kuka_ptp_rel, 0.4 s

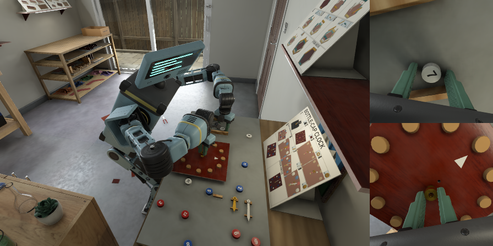R joints 141 50 -98 125 -77 89 -163, 418 -206 919, 0 -1 -100, 84 -55 0, 21. L joints 135 21 -100 98 101 -83 139, 500 61 879, -1 1 -100, 90 -44 -1, 46. Torso joints 326. Base. Camera 513 -904 1606, -21 78 -59, 97 24 -3

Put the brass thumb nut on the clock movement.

R: PTP_REL {A1 -1.82, A2 0.09, A3 -0.82, A4 0.45, A5 -2.18, A6 -1.23, A7 0.28}
R: GRIP(13.1)
L: PTP_REL {A1 -0.06, A2 -0.07, A3 -0.01, A4 -0.20, A5 0.01, A6 -0.01, A7 -0.13}
